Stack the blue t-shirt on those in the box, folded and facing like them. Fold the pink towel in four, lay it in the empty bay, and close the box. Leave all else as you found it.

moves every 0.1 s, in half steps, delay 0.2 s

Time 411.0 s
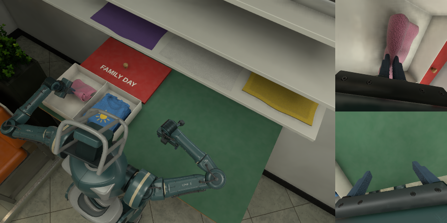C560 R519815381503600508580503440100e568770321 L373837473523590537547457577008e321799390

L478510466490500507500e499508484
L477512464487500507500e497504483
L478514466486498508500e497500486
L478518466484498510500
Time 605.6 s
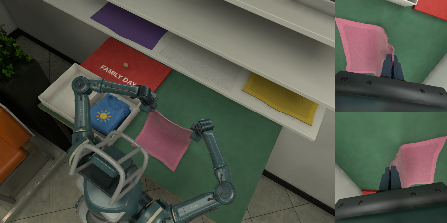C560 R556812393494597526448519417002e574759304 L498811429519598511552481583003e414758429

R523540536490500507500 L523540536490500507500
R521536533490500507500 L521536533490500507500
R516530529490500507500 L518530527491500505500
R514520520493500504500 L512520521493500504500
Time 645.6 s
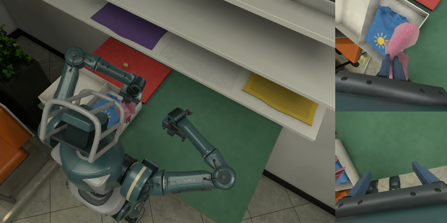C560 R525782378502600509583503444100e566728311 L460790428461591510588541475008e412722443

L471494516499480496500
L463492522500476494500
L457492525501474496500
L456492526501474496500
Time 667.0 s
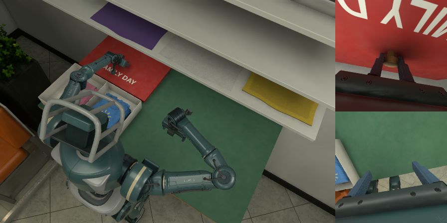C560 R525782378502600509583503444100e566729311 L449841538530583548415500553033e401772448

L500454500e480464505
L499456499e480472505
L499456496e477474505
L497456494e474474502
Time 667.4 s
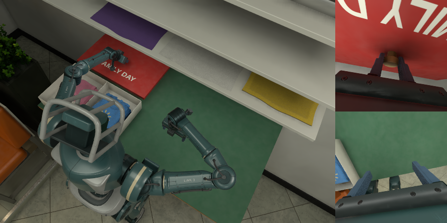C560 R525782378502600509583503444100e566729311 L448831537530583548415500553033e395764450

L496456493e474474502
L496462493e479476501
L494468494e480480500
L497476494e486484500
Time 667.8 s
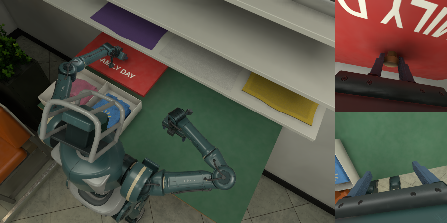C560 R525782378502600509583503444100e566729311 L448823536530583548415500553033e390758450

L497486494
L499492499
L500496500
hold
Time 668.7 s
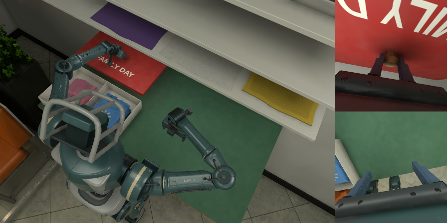C560 R525782378502600509583503444100e566729311 L447818534530583548415500553033e386754450

L466496444
L466496441e437482480
L467498443e440486478
L467498443e445488478
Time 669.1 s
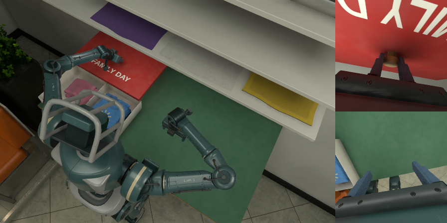C560 R525782378502600509583503444100e566729311 L440818524530582548415500553033e373751447

L466500444e445496475
L467496446e445500472
L466500444e445502469
L466498444e451500469
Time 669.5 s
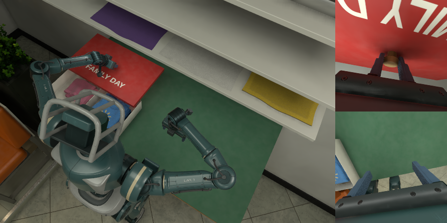C560 R525782378502600509583503444100e566729311 L433817512530582548415500553033e360749442

L466500444
L469500444
L469500444
L466500444
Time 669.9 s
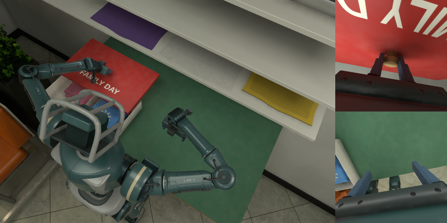C560 R525782378502600509583503444100e566729311 L426817500530582548415500553033e349749436

L466500444
L466500444
L467500443
L466502444
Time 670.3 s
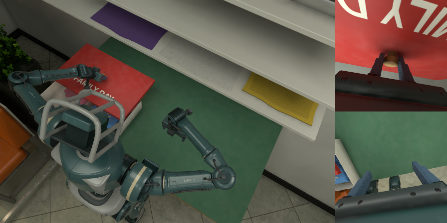C560 R525782378502600509583503444100e566729311 L419818488530582548415500553033e339751427

L466502444
L466504444
L467508443
L467510446
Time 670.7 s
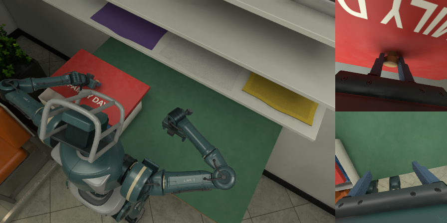C560 R525782378502600509583503444100e566729311 L412818476530582548415500553033e331753417

L471512453e473508446
L475512460e482510456
L484508471e488508467
L489506480
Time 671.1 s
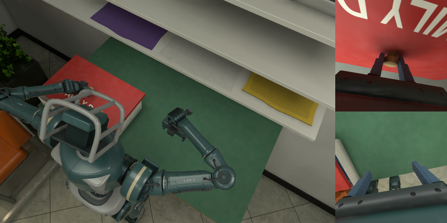C560 R525782378502600509583503444100e566729311 L405820464530583548415500553033e324754405

hold
L499500496
hold
hold
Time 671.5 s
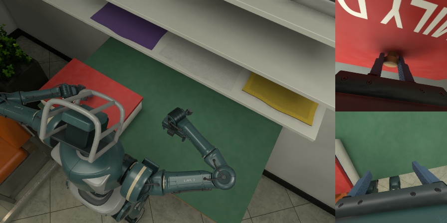C560 R525782378502600509583503444100e566728311 L402822460530583548415500553033e322755400

L496504499
L494510497
L494512497
L499510499
L499506499
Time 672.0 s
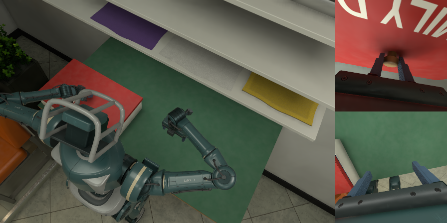C560 R525782378502600509583503444100e566728311 L402823459530583548415500553033e322755399

hold
hold
hold
L501504499
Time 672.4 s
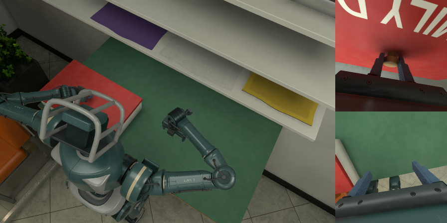C560 R525782378502600509583503444100e566728311 L401824459530583548415500553033e322755399

L501510499
L500512500
L500512500
L500512500
L500512500
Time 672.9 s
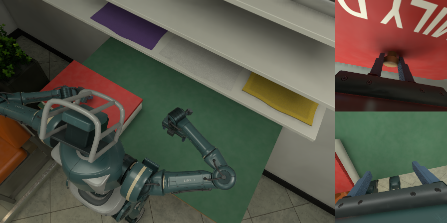C560 R525782378502600509583503444100e566728311 L402826459530583548415500553033e323755400

L500510500
L501510499
L501508499
L500504500
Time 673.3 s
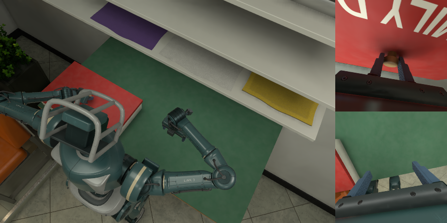C560 R525782378502600509583503444100e566728311 L402829459530583548415500553033e323755402

L499502499
hold
hold
hold
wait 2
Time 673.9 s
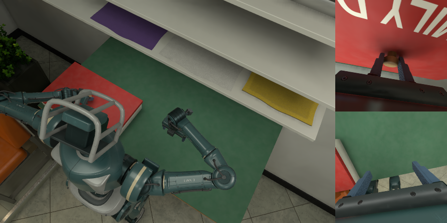C560 R525782378502600509583503444100e566728311 L402830459530582548415500553033e323755402

L500504500500500500513
L500502500
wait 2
L501498501500500500514
L501494501
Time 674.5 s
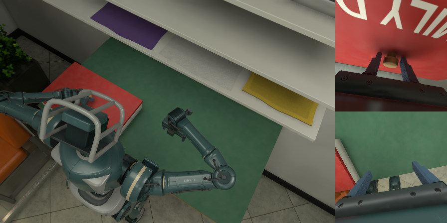C560 R525782378502600509583503444100e566728311 L402830459530582548415500553046e323755402

L499488499500500500509
L496480496499500501500
L494470494496500501507
L494456494494500503500
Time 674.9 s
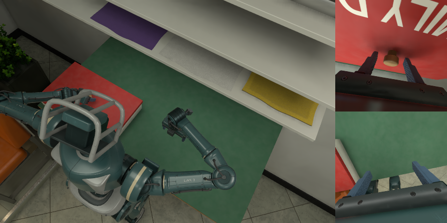C560 R525782378502600509583503444100e566728311 L402829459530582548415500553064e323755402

L496446493491500505506
L500442494490500507500
L501442496490500507505
L501444496489500508500
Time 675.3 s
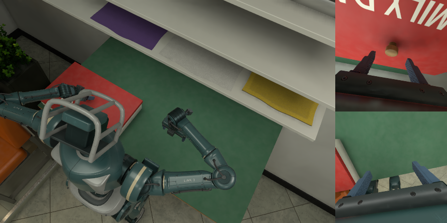C560 R525782378502600509583503444100e566728311 L400820458528585544415501553077e322754398

L503444497489500508505
L506444497489500508500
L506446497487500507500
L506452497489500505500
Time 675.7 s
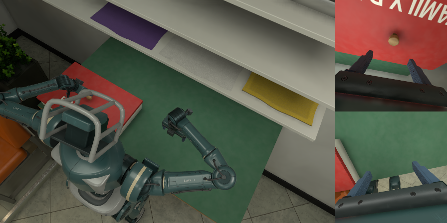C560 R525782378502600509583503444100e566728311 L401808457523590537415500553087e322754400

L504464499491500505503
L504476501496498504500
L503486500497498503500
L501492499499500501500
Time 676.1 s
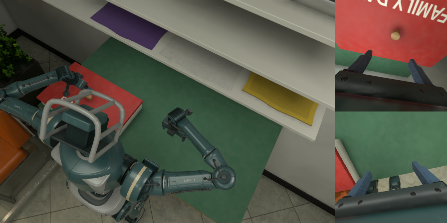C560 R525782378502600509583503444100e566728311 L402797456519594529415501553090e325753406

L500498500
hold
hold
hold
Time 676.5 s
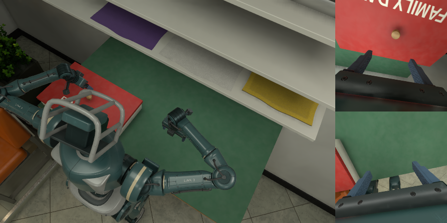C560 R525782378502600509583503444100e566728311 L402795456518594528415500553090e326752408

hold
hold
hold
hold
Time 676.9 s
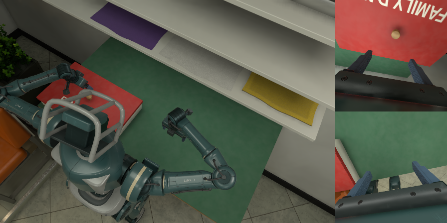C560 R525782378502600509583503444100e566728311 L402795456518594528415500553090e326752408

hold
hold
hold
hold
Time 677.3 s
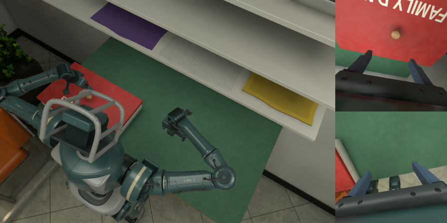C560 R525782378502600509583503444100e566728311 L402795456518594528415500553090e326752408

done
